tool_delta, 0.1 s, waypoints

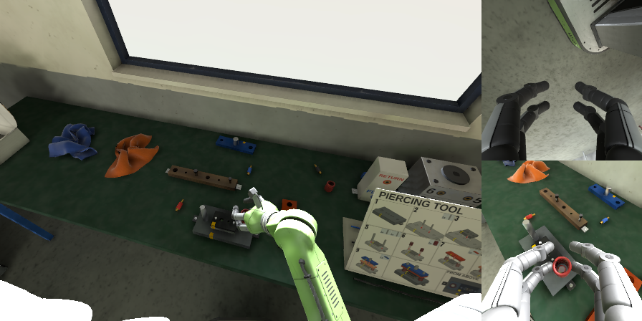R 11 638 333, -43 70 57, 80 -1 60, 23, tips 19 -19 147, 18 20 147, -18 21 147, -18 -21 147. L -365 1069 -130, 1 95 -31, 78 -20 -60, 39, tips 18 28 147, 18 -28 146, -18 -28 146, -18 28 147. Base. Head 0 50. Camera 1643, 0 77 64, 100 0 0

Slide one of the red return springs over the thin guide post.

R486499514500500500501t500500500i500501500m500483494r500519493 L500500500500500501501t500500500i500500500m500500500r500500500 B501500500 E499499
